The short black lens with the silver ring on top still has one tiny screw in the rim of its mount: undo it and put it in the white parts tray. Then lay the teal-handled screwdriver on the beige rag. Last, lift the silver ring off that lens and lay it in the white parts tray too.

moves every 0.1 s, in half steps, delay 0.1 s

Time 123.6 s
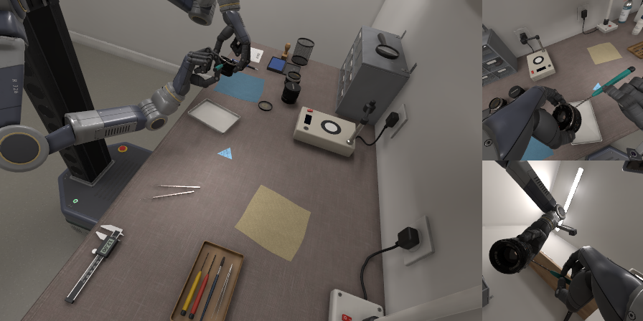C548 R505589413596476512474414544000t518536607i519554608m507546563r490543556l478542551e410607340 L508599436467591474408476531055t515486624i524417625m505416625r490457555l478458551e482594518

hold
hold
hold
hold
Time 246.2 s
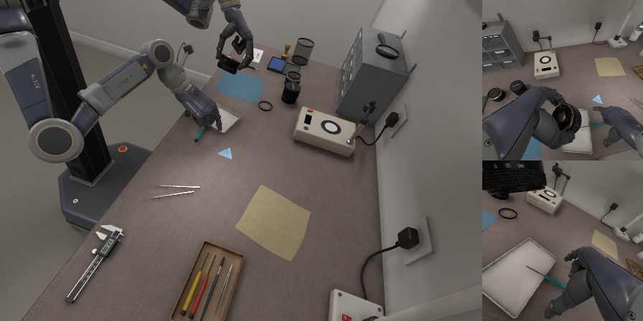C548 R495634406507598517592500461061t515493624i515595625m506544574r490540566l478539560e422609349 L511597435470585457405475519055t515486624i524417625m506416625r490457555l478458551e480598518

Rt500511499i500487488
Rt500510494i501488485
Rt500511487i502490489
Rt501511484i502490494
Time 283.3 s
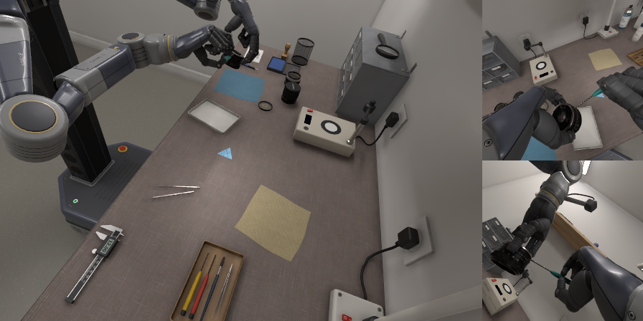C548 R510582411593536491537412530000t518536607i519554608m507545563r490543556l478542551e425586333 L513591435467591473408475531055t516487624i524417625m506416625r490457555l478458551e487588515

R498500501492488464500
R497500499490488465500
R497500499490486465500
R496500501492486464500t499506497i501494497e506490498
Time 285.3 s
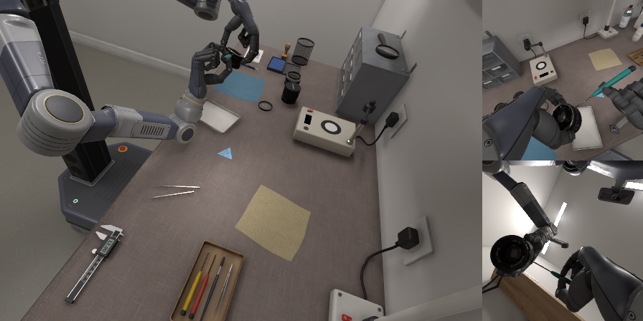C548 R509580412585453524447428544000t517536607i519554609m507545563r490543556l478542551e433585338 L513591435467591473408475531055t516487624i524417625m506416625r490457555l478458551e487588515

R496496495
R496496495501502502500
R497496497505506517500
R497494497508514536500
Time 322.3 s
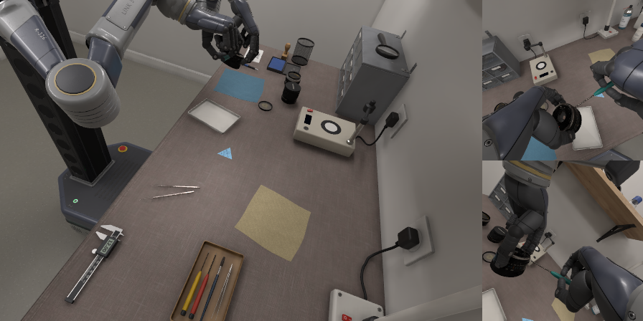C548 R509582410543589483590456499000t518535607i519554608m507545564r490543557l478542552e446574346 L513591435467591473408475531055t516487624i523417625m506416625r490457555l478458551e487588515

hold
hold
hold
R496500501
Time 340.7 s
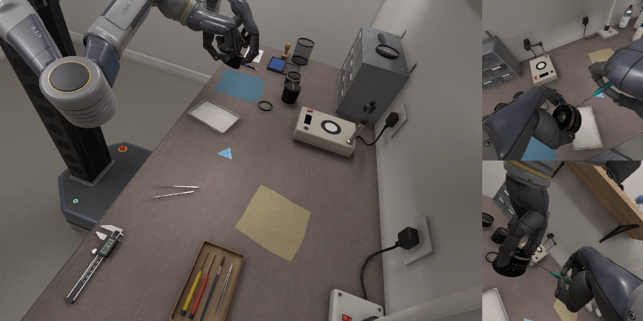C548 R510583410542589485590457501000t518535607i519554608m507545564r490543557l478542552e445572344 L513591435467591473408475531055t515487624i524417625m506416625r490457555l478458551e487588515

hold
hold
R498500501
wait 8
R496500501
hold
hold
R499498503
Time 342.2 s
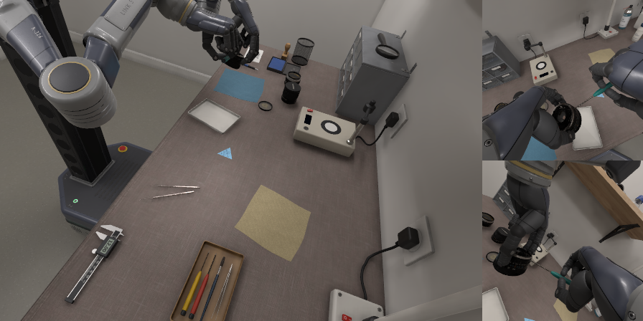C548 R509583410542589485590457501000t518535607i519554608m507545564r490543557l478542552e445572344 L513591435467591473408475531055t515487624i524417625m506416625r490457555l478458551e487588515

hold
hold
hold
R496500501
hold
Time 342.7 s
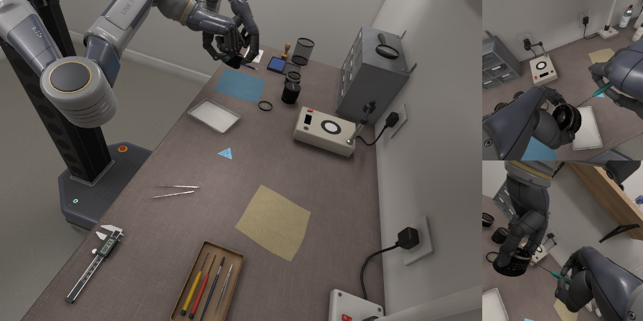C548 R510583410542589485590457501000t518535607i519554608m507545564r490543557l478542552e446572345 L513591435467591473408475531055t515487624i524417625m506416625r490457555l478458551e487588515

hold
hold
hold
hold
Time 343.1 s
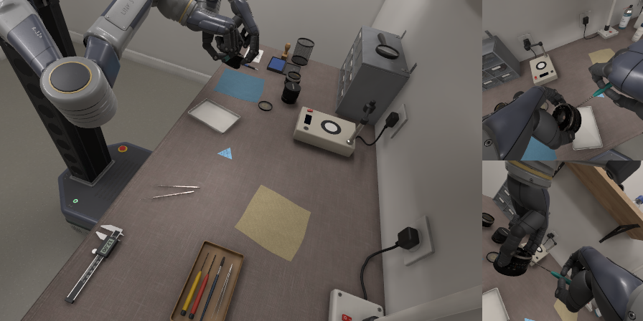C548 R509583410542589485590457501000t518535607i519554608m507545564r490543557l478542552e446572345 L513591435467591473408475531055t515487624i524417625m506416625r490457555l478458551e487588515

hold
hold
R497498499
R497498497
R498496494
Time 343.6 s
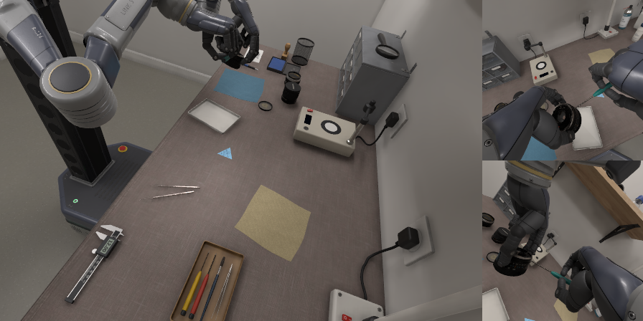C548 R509583410542589485590457501000t518535607i519554608m507545564r490543557l478542552e445572344 L513591435467591473408475531055t515487624i524417625m506416625r490457555l478458551e487588515

R498496490
R509502475
R521510461
R534524461e474512478
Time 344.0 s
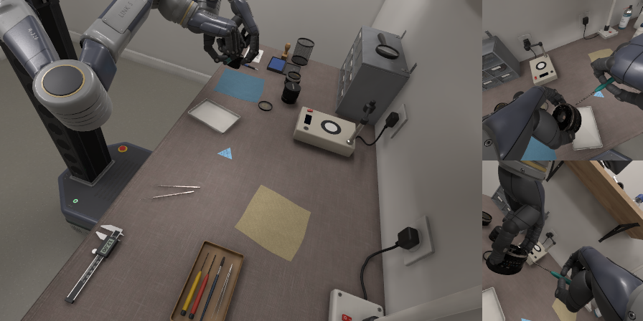C548 R512584405542589485590457501000t518535607i519554608m507545564r490543557l478542552e442574341 L513591435467591473408476531055t515487624i524417625m506416625r490457555l478458551e487588515

R543536468
R549542483
R549546498
R542540509
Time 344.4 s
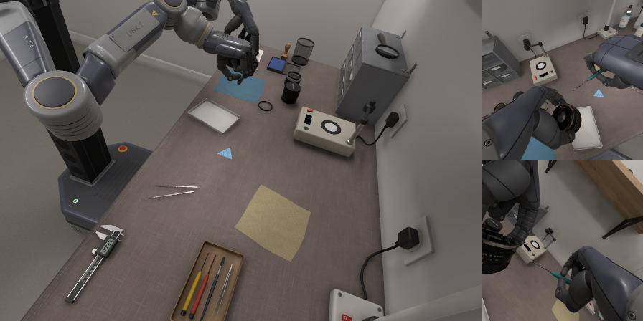C548 R523593401542590485591458501000t518535607i519554608m507545564r490543557l478542552e440578341 L513591435467591474408475531055t515487624i524417625m506416625r490457555l478458551e487588515

R536536514
R529528514
R522520511e512502513
R514514509
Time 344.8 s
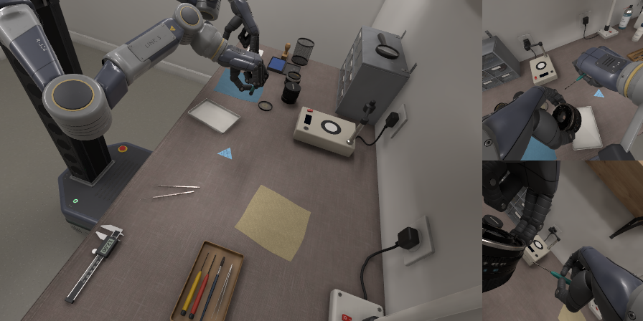C548 R530600404542590485591458502000t518535607i519554608m507545564r490543557l478542552e443580345 L513591435467591473408476531055t515487624i524417625m506416625r490457555l478458551e487588515

R510510504
R505506502
hold
hold
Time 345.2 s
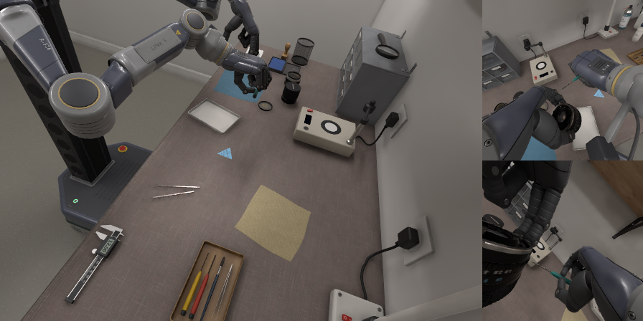C548 R532602405542589485590457501000t518535607i519554608m507545564r490543557l478542552e444581346 L513591435467591473408475531055t515487624i524417625m506416625r490457555l478458551e487588515

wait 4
R506502493
R513506484
R514506481
R511506485
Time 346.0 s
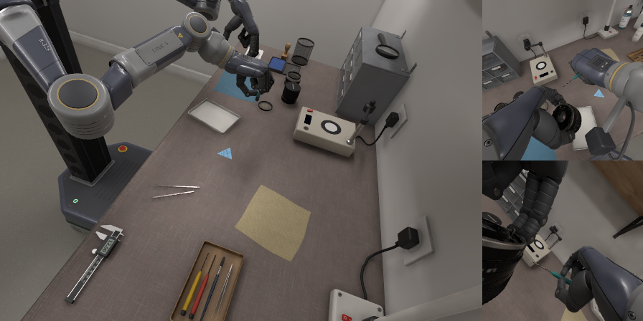C548 R535603402542589485591458501000t518535607i519554608m507545564r490543557l478542552e443581345 L513591435467591473408475531055t515487624i524417625m506416625r490457555l478458551e487588515

R510504487
R507502491
hold
hold
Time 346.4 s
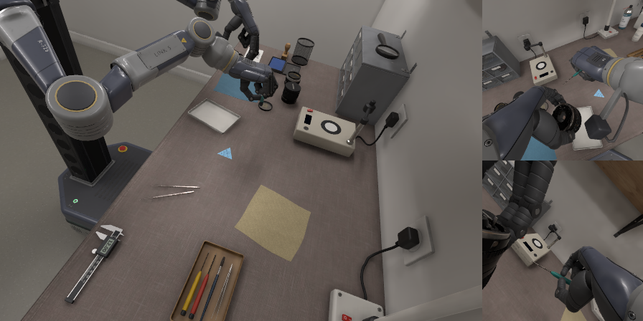C548 R537604400542589485590457501000t518535607i519554608m507545564r490543557l478542552e443581345 L513591435467591473408475531055t515487624i524417625m506416625r490457555l478458551e487588515

hold
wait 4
R480484499
R458466497e488486481
R441452498e486480475
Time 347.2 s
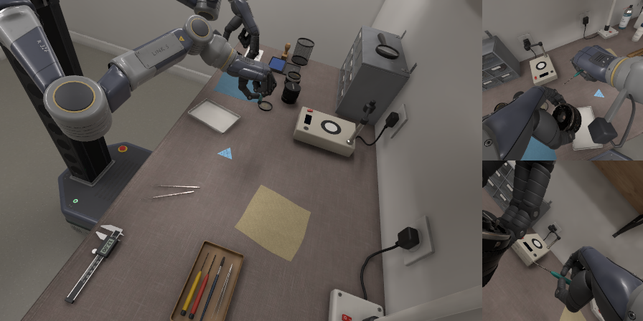C548 R532601400542589485590457501000t518535607i519554608m507545564r490543557l478542552e441580343 L513591435467591473408475531055t515487624i524417625m506416625r490457555l478458551e487588515

R434446501e487478477
R432444508e494476485
R435444515
R444454520
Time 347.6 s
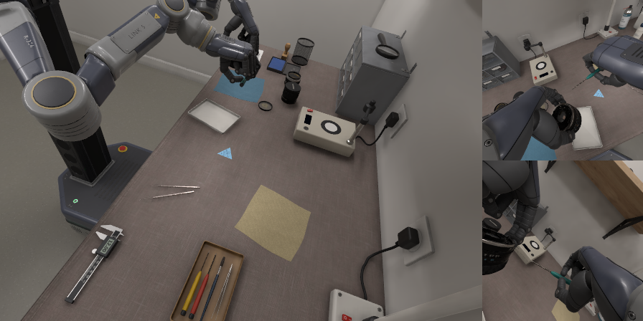C548 R518589401543589485590457501000t518535607i519554608m507545564r490543557l478542552e440575339 L513591435467591473408475531055t515487624i524417625m506416625r490457555l478458551e487588515

R456464524
R467476524
R475482523
R481490518
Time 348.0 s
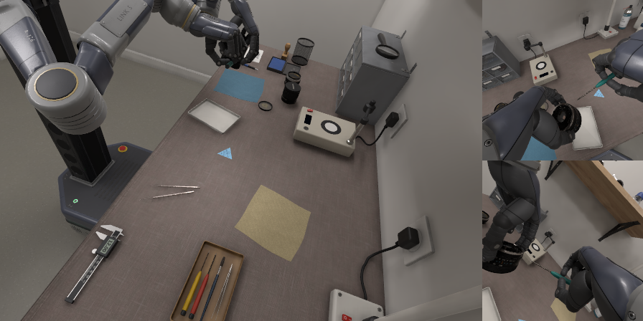C548 R511583406543589485590457501000t518535607i519554608m507545564r490543557l478542552e443573342 L513591435467591473408475531055t515487624i524417625m506416625r490457555l478458551e487588515

R485494517
R492496512e507494506
R497500510e506492504
R500502506
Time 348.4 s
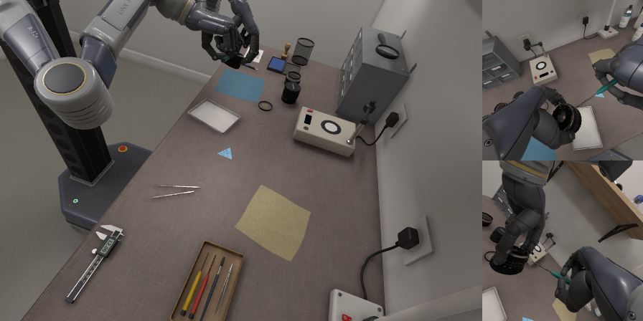C548 R509582409542589485590457501000t518535607i519554608m507545564r490543557l478542552e445571343 L513591435467591473408475531055t515487624i524417625m506416625r490457555l478458551e487588515

R500502504
R499500503
R497500503
hold
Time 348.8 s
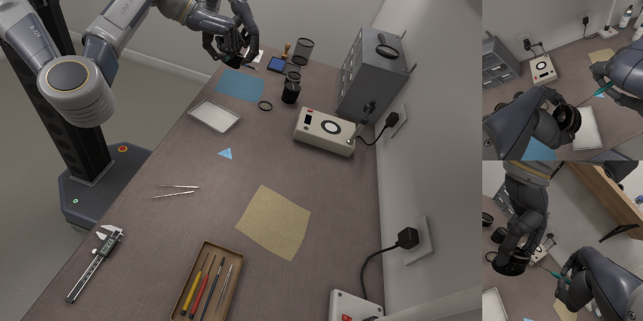C548 R510583410542589485590457501000t518535607i519554608m507545564r490543557l478542552e445571344 L513591435467591473408475531055t515487624i524417625m506416625r490457555l478458551e487588515

hold
hold
hold
R498498501
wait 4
R498500501
hold
R496500501
hold
hold
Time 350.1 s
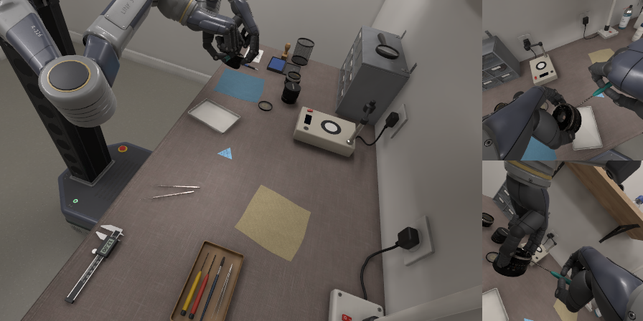C548 R510583410542589485590457501000t518535607i519554608m507545564r490543557l478542552e445571344 L513591435467591473408475531055t515487624i524417625m506416625r490457555l478458551e487588515

R498498501
hold
hold
hold
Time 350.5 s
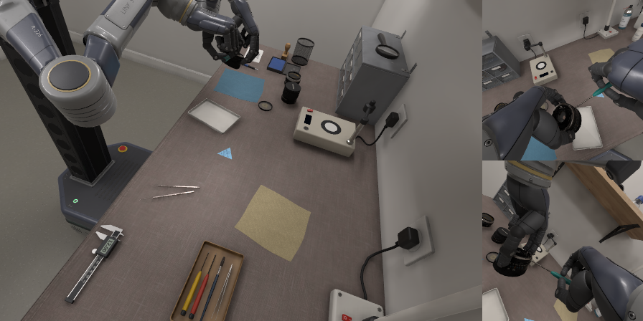C548 R510583410542589485590457501000t518535607i519554608m507545564r490543557l478542552e445571344 L513591435467591473408475531055t515487624i524417625m506416625r490457555l478458551e487588515

hold
hold
R496500500496494484500
R496500500493488471500
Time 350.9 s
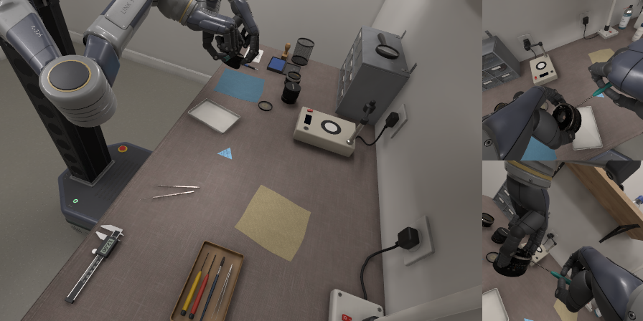C548 R510583410544589485590456502000t518535607i519554608m507545564r490543557l478542552e444572343 L513591435467591473408475531055t515487624i524417625m506416625r490457555l478458551e487588515

R494500500493486466500
R494500500492488464500e465522473
R494500500492488464500
R496500500492486464500
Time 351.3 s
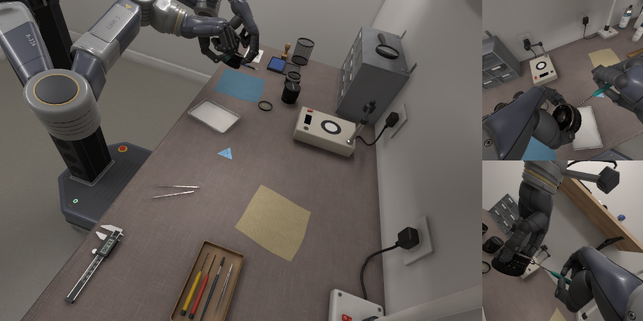C548 R510582410567573485575435513000t518535607i519554608m507545564r490543557l478542552e437577338 L513591435467591473408475531055t515487624i524417625m506416625r490457555l478458551e487588515

R496502500492486464500
R496500500492488464500e460526481
R496500500492488464500
R496500500492486464500
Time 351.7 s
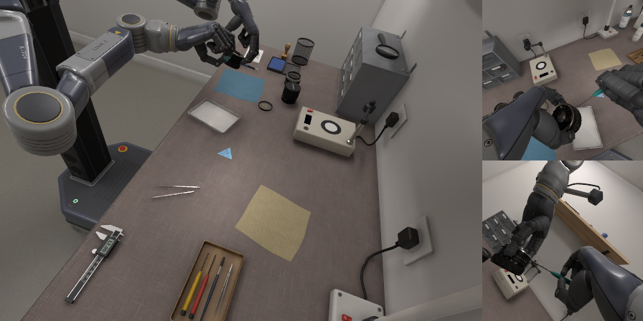C548 R510582411585552489553419524000t518535607i519554608m507545564r490543557l478542552e428584334 L513591435467591473408475531055t515487624i524417625m506416625r490457555l478458551e487588515

R496500500490486465500
R497500499490488465500e468520491
R498500501492488464500
R498500501492486464500
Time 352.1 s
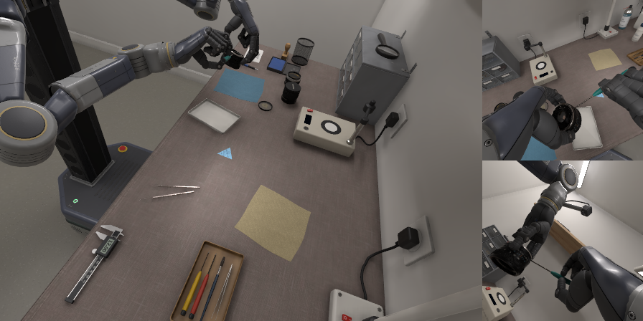C548 R510582411596527496527410534000t518535607i519554608m507545564r490543557l478542552e420589332 L513591435467591473408476531055t515487624i524417625m506416625r490457555l478458551e487588515

R496500500492486464500e494498496
R496500500492488464500
R496500501492488464500
R498500501490486465500
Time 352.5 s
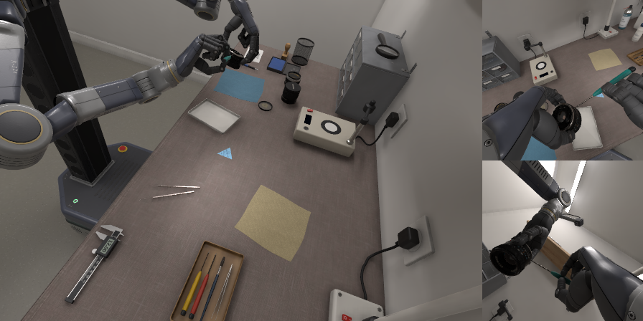C548 R510581411600501504499408540000t518535607i519554608m507545564r490543557l478542552e420589331 L513591435467591473408476531055t515487624i524417625m506416625r490457555l478458551e487588515

R498500501490486465500
R498500501492486464500
R496500501492486464500
R496500501493488466500
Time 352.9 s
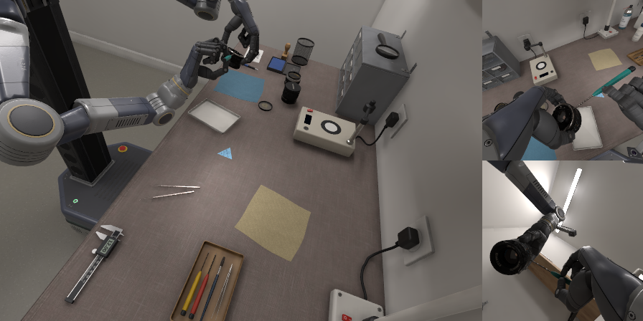C548 R510581411596475516471415544000t518535607i519554608m507545564r490543557l478542552e426586333 L513591435467591474408475531055t515487624i524417625m506416625r490457555l478458551e487588515

R498500501493488466500
R498500501491488467500
R498500501494492481500
R498498501500498494500
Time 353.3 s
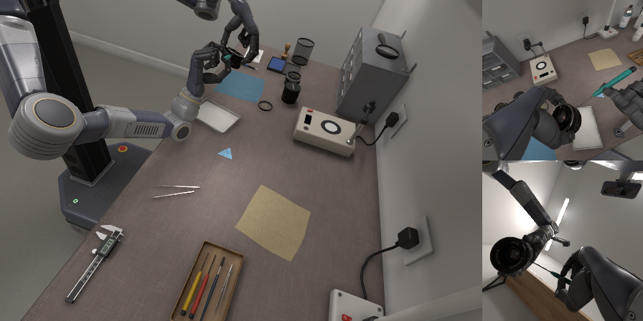C548 R509580412585454526447428545000t518535607i519554608m507545564r490543557l478542552e432586337 L513591435467591473408475531055t515487624i524417625m506416625r490457555l478458551e487588515

hold
hold
hold
hold
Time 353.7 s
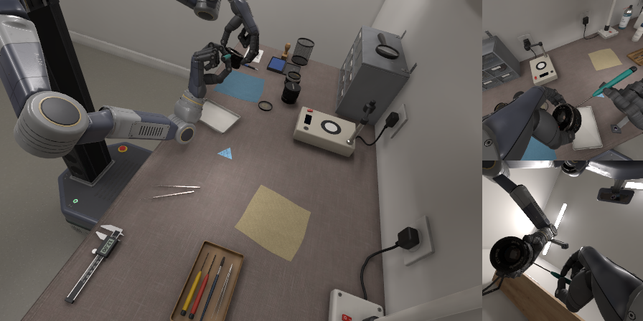C548 R509580412584453526446428544000t518535607i519554608m507545564r490543557l478542552e432586337 L513591435467591473408476531055t515487624i524417625m506416625r490457555l478458551e487588515

R499500498
hold
R497498497
R497496497
R497496497
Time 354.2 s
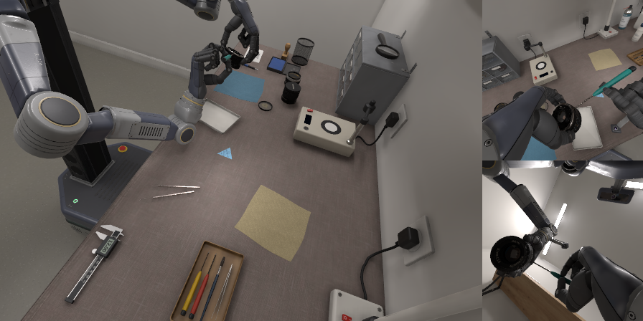C548 R509580411585453526447428545000t518535607i519554608m507545564r490543557l478542552e432586337 L513591435467591473408475531055t515487624i524417625m506416625r490457555l478458551e487588515

R496496495
R495496493
R497496493501500502500
R498496494505506517500
